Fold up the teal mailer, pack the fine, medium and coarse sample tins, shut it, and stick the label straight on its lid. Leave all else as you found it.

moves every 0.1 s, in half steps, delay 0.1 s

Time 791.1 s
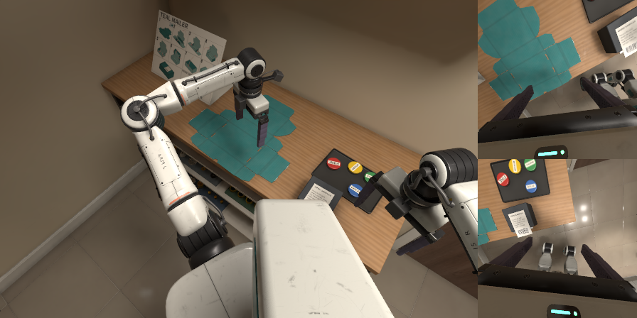C557 R592660306500600500551500414128e600604233 L513674394500600500551500414128e449616356

hold
hold
hold
L500500500 B500500497
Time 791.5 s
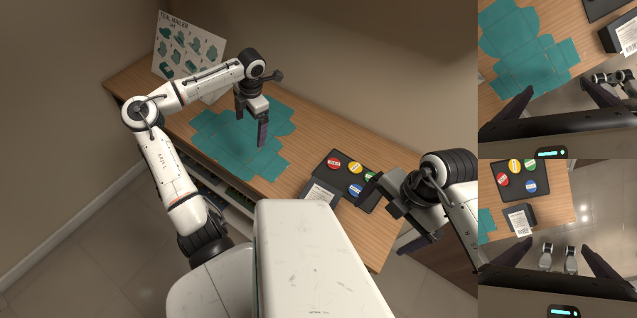C557 R592660306500600500551500414128e600604233 L513674394500600500551500414128e449616356

B500500491
B500500483
B500500475
L502500500 B500500468
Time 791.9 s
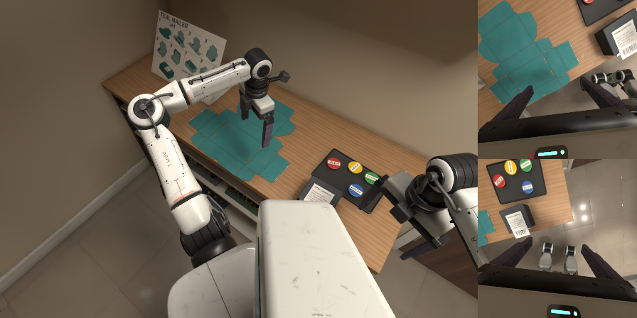C557 R595660302500600500547500412128e600604228 L521674393500600500547500412128e455616359

B500500461
R502500498 B500500453
L502500500 B500500447
B500500441
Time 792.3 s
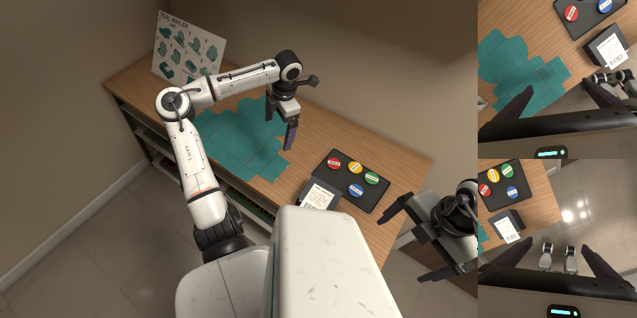C557 R603660289500600500534500406128e598604215 L543674390500600500534500406128e473616365

B500500436
B500500431
L502498498 B500500428
B500500424
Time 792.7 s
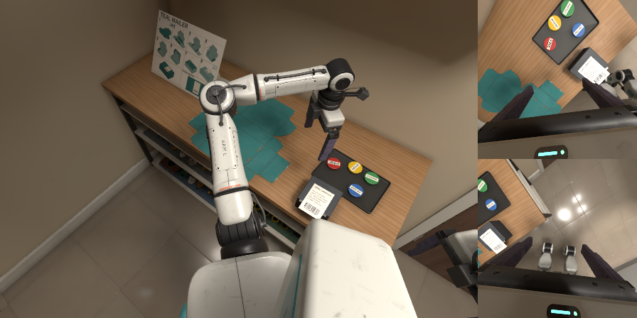C557 R612660267500600500514500401128e592604196 L575674379500600500514500401128e501616369

B500500422
L500500500 B500500420
B500500419
R500500498 B500500419
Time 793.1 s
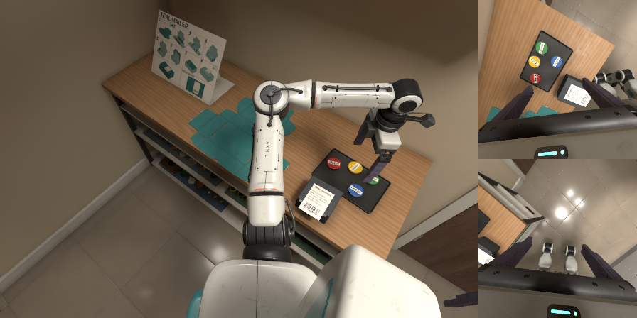C557 R617660240500600500489500401128e579604176 L608674357499600500489500401128e534615366

B500500420
B500500422
B500500424
B500500427
